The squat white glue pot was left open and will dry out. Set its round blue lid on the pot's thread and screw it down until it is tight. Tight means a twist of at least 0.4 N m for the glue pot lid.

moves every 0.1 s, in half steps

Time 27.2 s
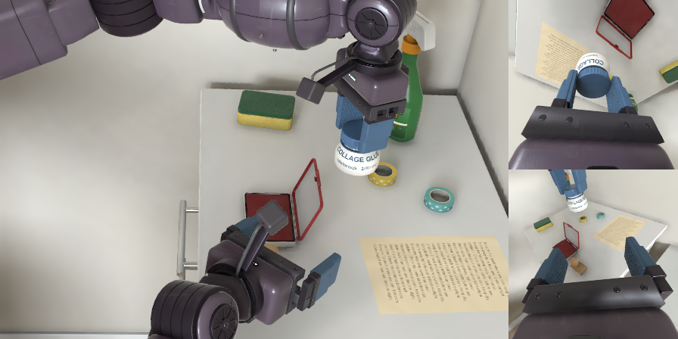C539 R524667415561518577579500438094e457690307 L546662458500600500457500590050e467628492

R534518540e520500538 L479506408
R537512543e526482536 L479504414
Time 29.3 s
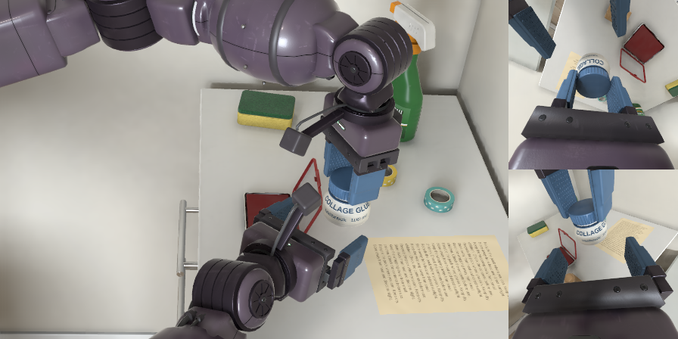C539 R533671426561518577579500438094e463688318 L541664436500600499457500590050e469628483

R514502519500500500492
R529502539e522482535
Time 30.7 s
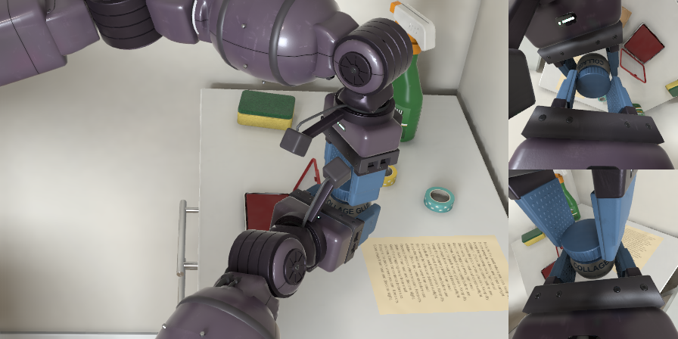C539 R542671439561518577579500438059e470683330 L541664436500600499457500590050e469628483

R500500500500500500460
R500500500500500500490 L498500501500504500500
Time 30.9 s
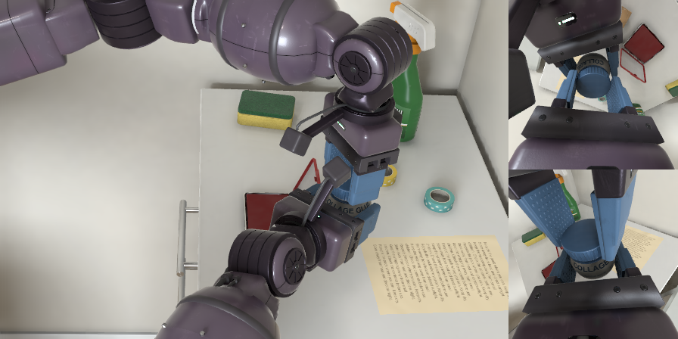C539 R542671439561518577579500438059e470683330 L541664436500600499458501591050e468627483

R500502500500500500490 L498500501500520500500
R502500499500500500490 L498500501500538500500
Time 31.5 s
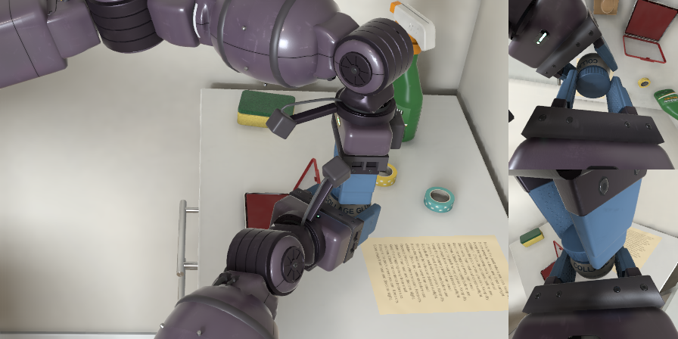C539 R542671439562518576578500437059e470684331 L541664436500600500498500600050e469629483

L496500501501522502500
hold
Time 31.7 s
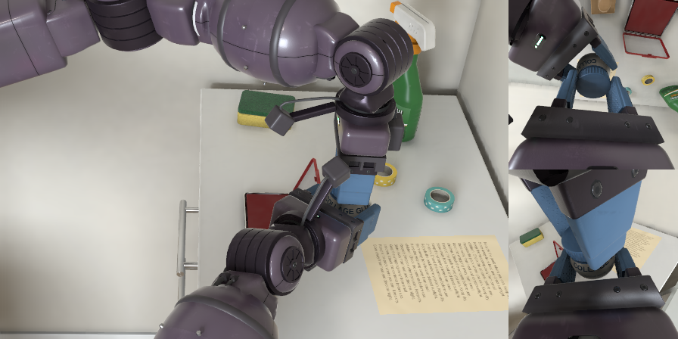C539 R542671439562518576578500437059e470684331 L541664436500600500502500600050e469628483

hold
L498498501501506502500
hold
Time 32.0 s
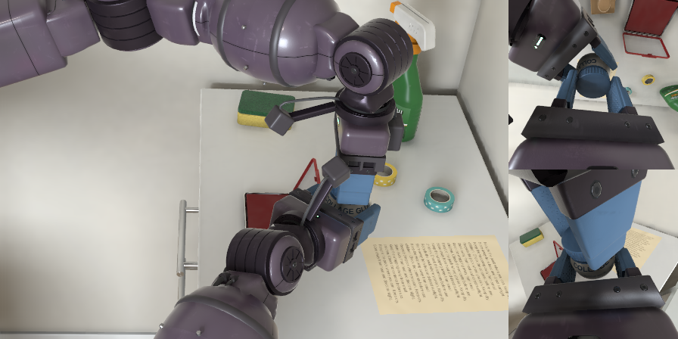C539 R542671439562518576578500437059e470684331 L541664436500600500502500600050e469628482

R500500500502496499527
R498500501
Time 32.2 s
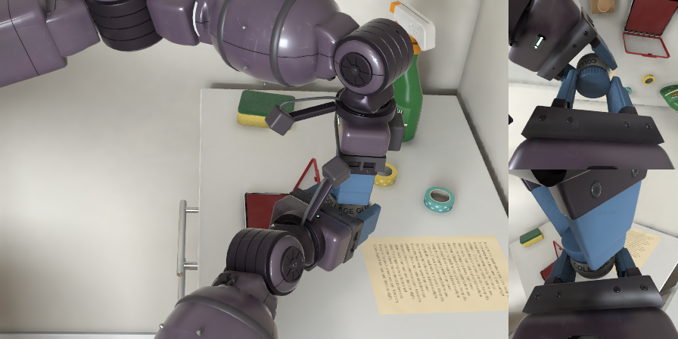C539 R542671439562518576577500437059e469684331 L541664436500600500503500600050e469628482

hold
hold
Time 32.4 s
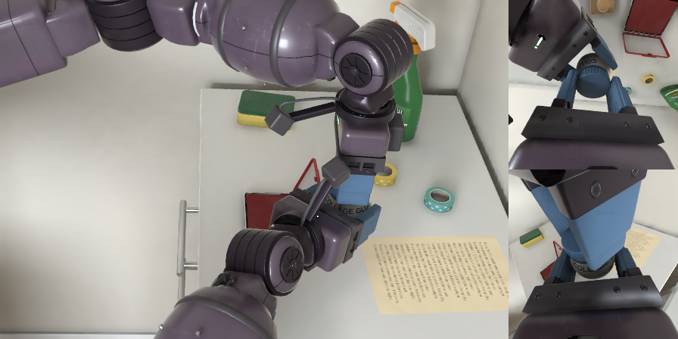C539 R542671439562518576577500437067e469684331 L541664436499600500504500600050e469628482

R498498501500496500500
hold
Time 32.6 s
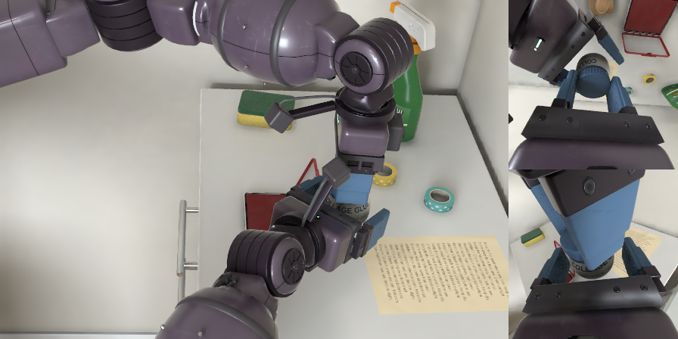C539 R542671439561518577578500438086e470684331 L541664436499600500505500600050e469628482

R497500497 L500500500
R484498478
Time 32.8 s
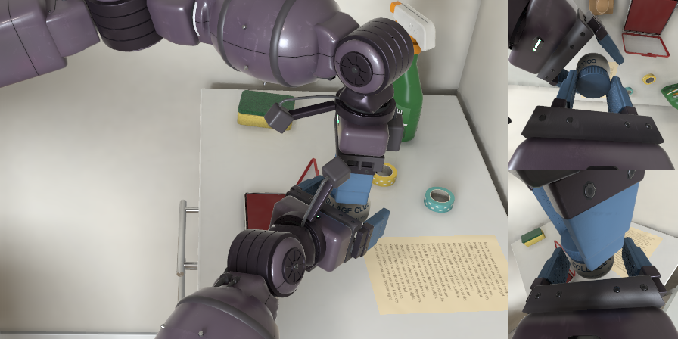C539 R542671439561518577578500438086e470683330 L541664436499600500505500600050e469628482

R468494458 L501500502
R453492439 L503498516
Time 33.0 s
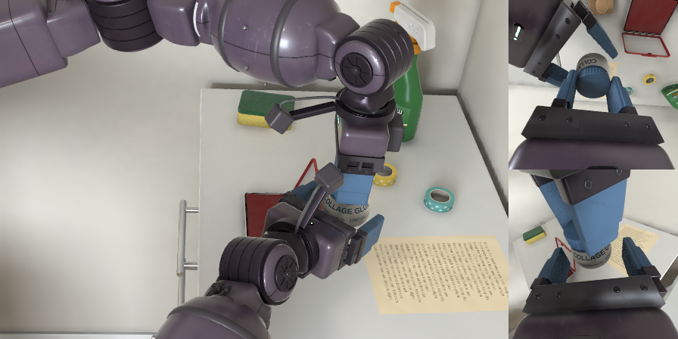C539 R539670434561518577578500438086e468684325 L541664437499600500505500600050e469628482

R447492433 L507498536
R448492435 L513500555
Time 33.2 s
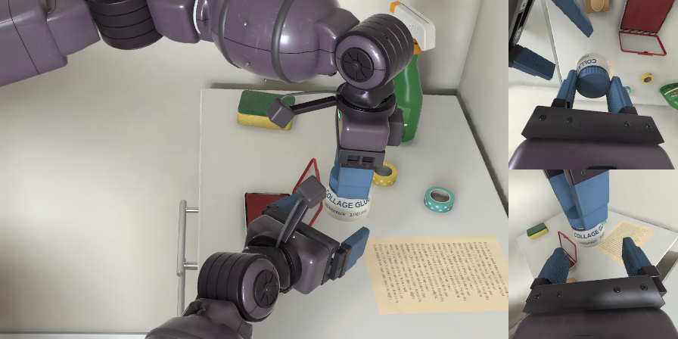C539 R533669427561518577578500438086e464685317 L542664440499600500505500600050e469628484

R452492442 L518500570
R461494451 L523500585
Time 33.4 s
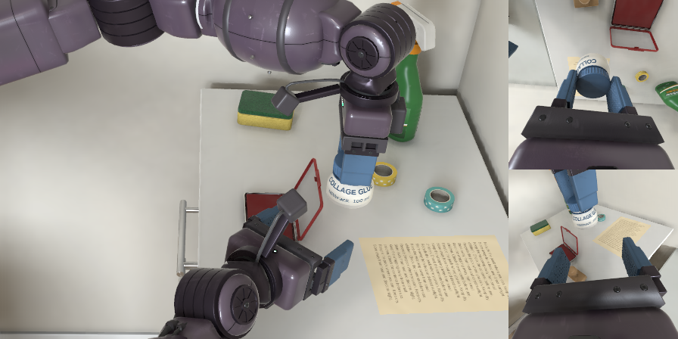C539 R528669420561518577578500438086e461685310 L544664447499600500505500600050e468629488

R471496461 L524502595e493504532
R479498473 L525518597e495508529
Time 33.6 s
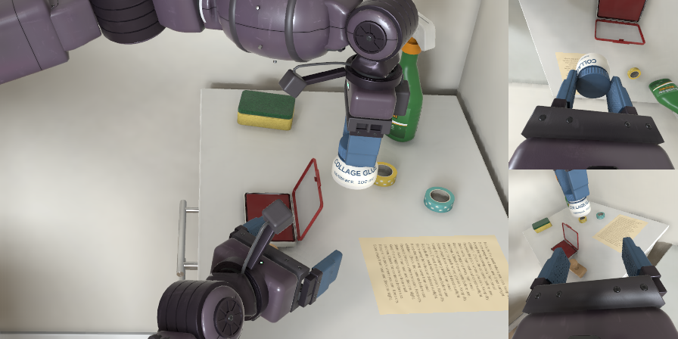C539 R525668416561518577578500438086e458684305 L546664455499600500505500600050e468630491

R486496483 L524536589499500498500
R494498494 L518566563
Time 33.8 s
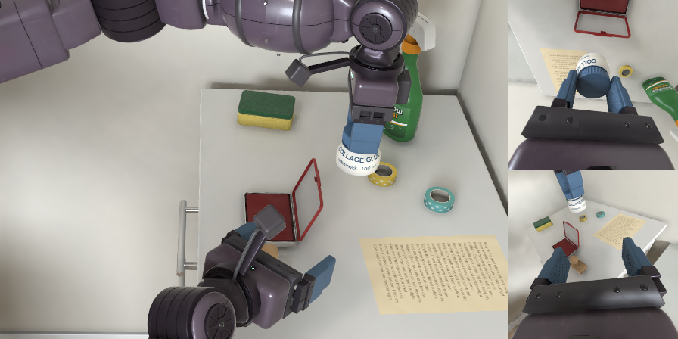C539 R523668413561518577578500438086e457684303 L549668468499600499505501600050e467632494

L512588538
L505596515
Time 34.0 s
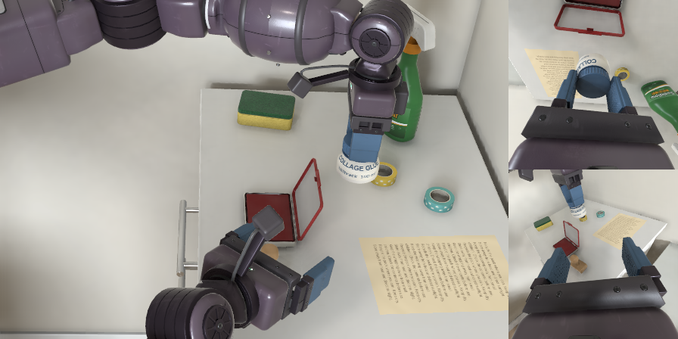C539 R523668413561518577578500438086e457684302 L550678472499600499505501600050e468637497

L501588504e502536514
L500572500
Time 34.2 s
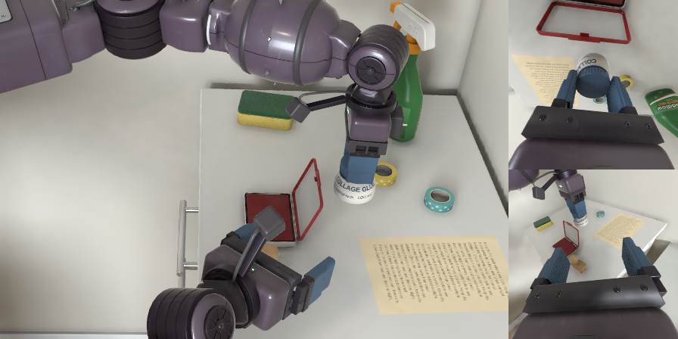C539 R523668413561518577579500438086e457684302 L550688473499600499505501600050e468642499

R499500498 L500558500
L500544500
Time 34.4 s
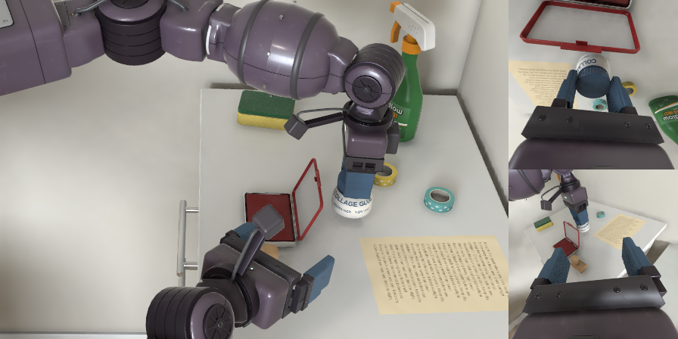C539 R523668413561518577579500438086e457683302 L550694473500600499505501600050e468645499

L500530500
L500512500
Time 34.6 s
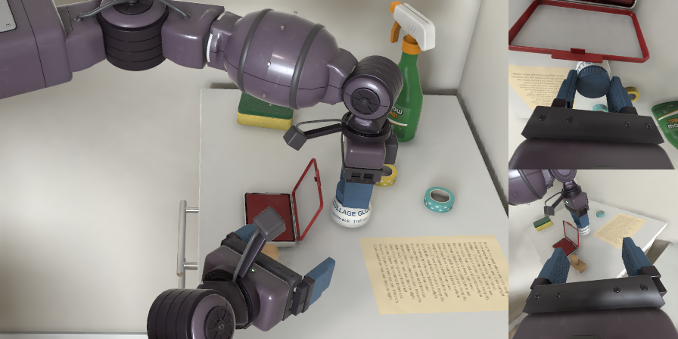C539 R523668413561518577578500438086e456684302 L550697473499600499505501600050e468646499

hold
hold
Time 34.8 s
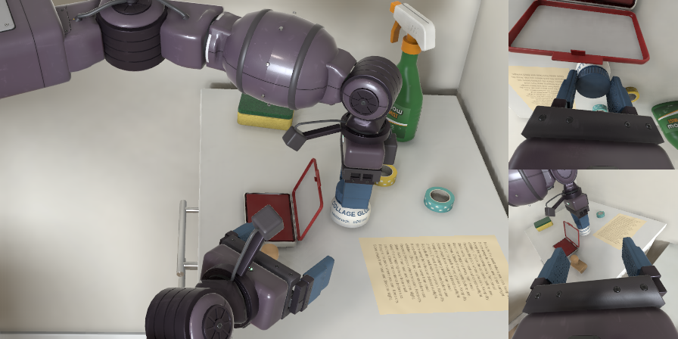C539 R523667413561518577578500438086e456683302 L550697473500600500505500600050e468646499

L500506500501500502522
hold
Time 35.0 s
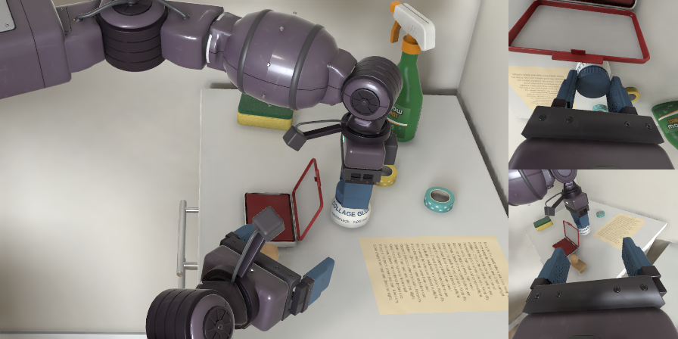C539 R523668413561518577578500438086e456684302 L550697473499600500505500600050e468646499

hold
hold
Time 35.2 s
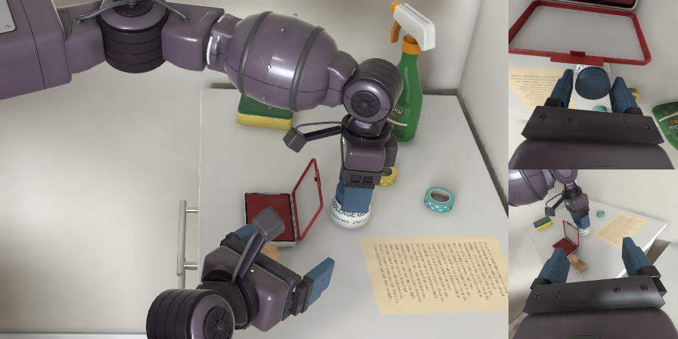C539 R523668413561518577578500438086e456684302 L550698473499600500505500600061e468647499

L500496500499500498500
hold
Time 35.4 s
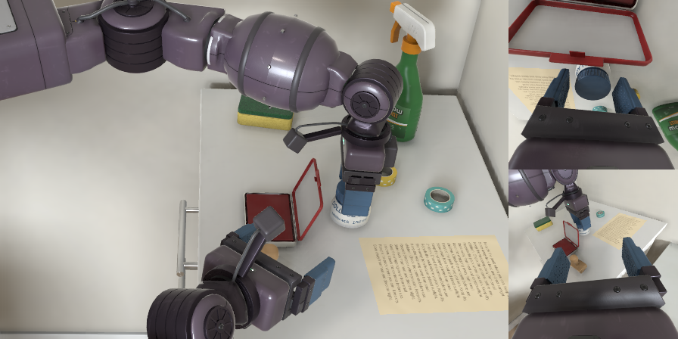C539 R523668413561518577578500438086e457684302 L550698473499600500505500600072e468647499

L500496500
L500478500
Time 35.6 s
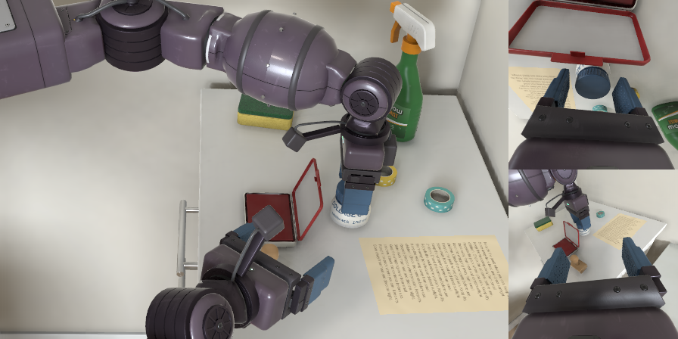C539 R523668413561518577578500438086e456684302 L550698473500600500505500600072e468647499

L500452500
L500430500
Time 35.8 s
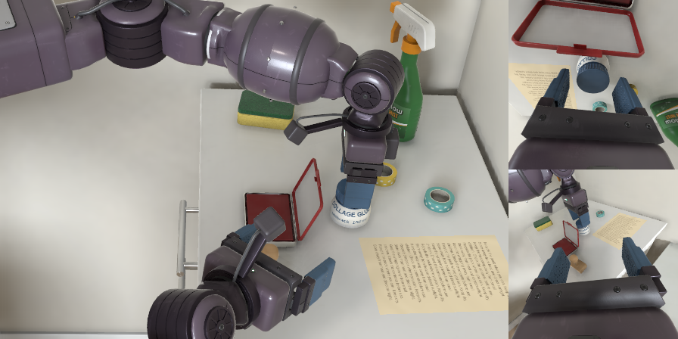C539 R523668413561518577578500438086e457684302 L550693473500600500505500600072e468644499

L500426500e499460490
L500436500
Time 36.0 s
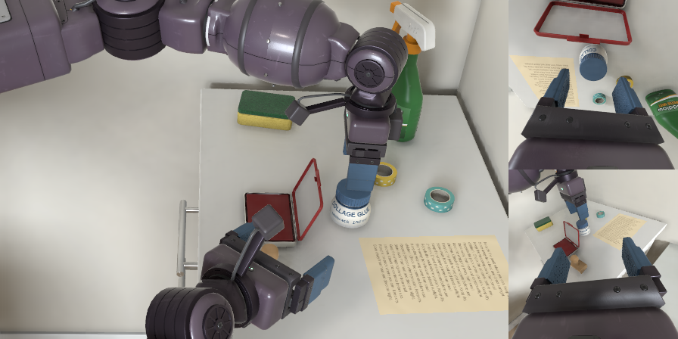C539 R523668413561518577578500438086e457684302 L550685473500600500505500600072e468640498

L498448501
L498462501
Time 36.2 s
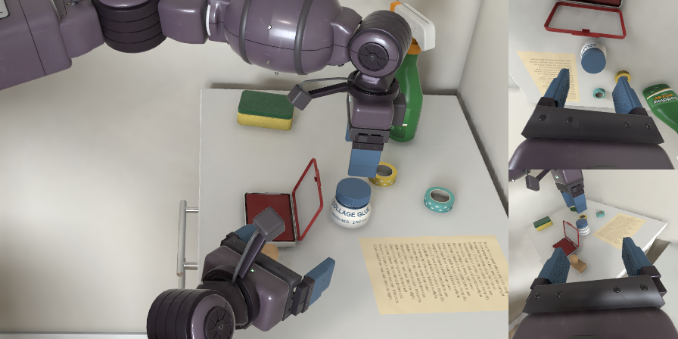C539 R523668413561518577578500438086e457684302 L550679473500600500505500600072e468637498

L500476500
L501490497
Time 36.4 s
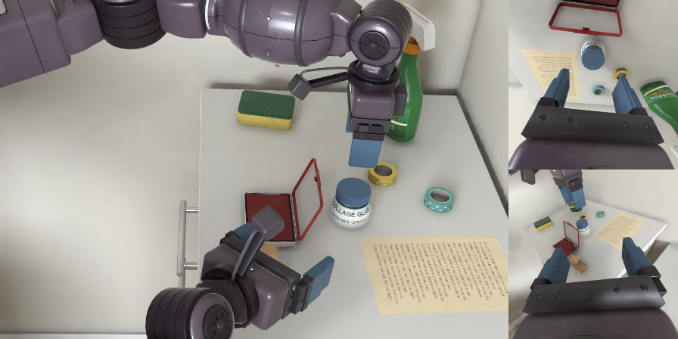C539 R523668413561518577578500438086e457684302 L550676473500600500505500600072e468636497

hold
hold
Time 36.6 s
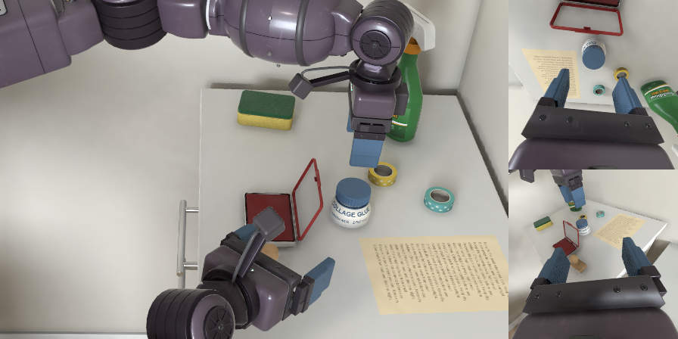C539 R523668413561518577578500438086e457684302 L550676473499600500505500600072e468636497

hold
hold
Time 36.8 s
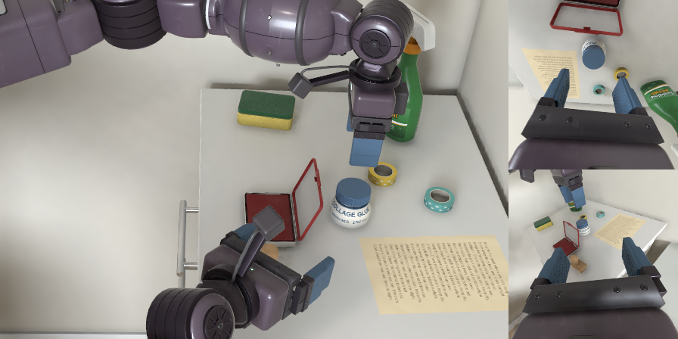C539 R523668413561518577578500438086e457684302 L550675473500600500505500600072e468636497

hold
L500500500
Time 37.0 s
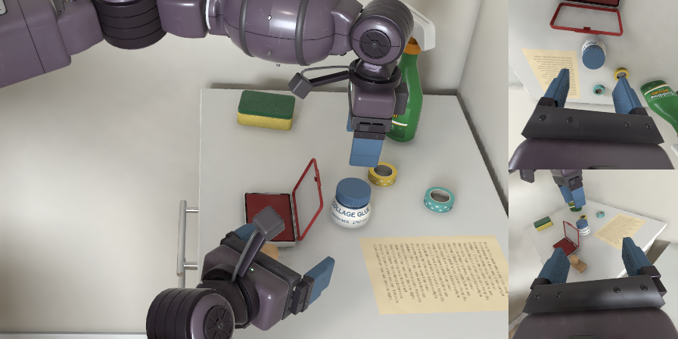C539 R523668413561518577578500438086e457684302 L550676473500600500505500600072e468636497

L498498501
hold
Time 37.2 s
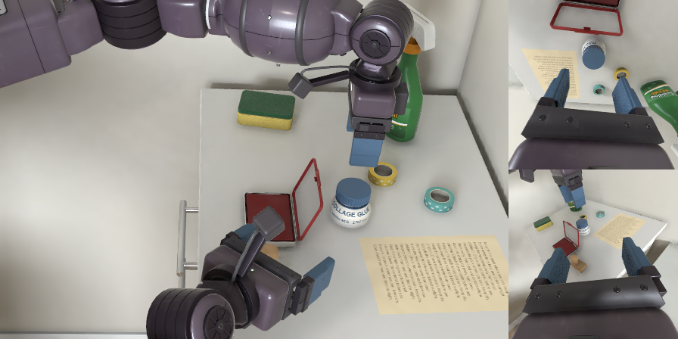C539 R523668413561518577578500438086e457684302 L550675473500600500505500600072e468636497

hold
hold
